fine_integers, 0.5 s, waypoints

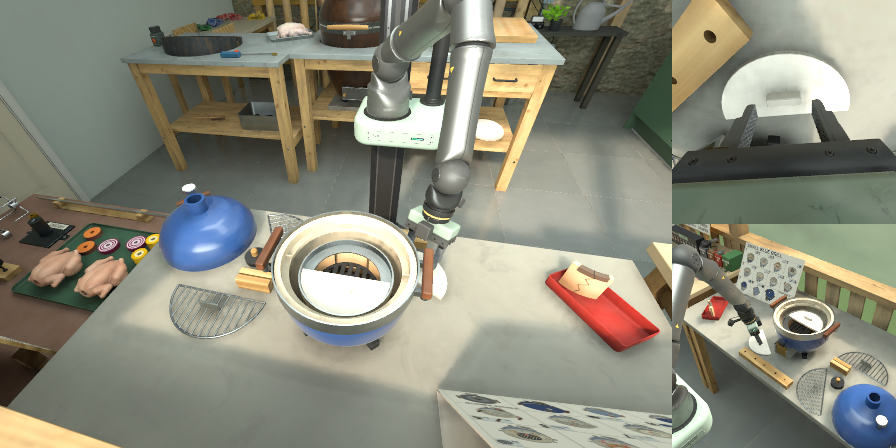R 570 161 48, 22 -14 -97, 52 85 0, 64. Base. Camera 1109 106 644, -70 -21 -68, -25 97 -4
57030,16098,4782,7839,27820,-1060,6445,0,0,0

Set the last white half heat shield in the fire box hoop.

57029,16097,2598,7840,27809,-1043,6445,0,-2,0
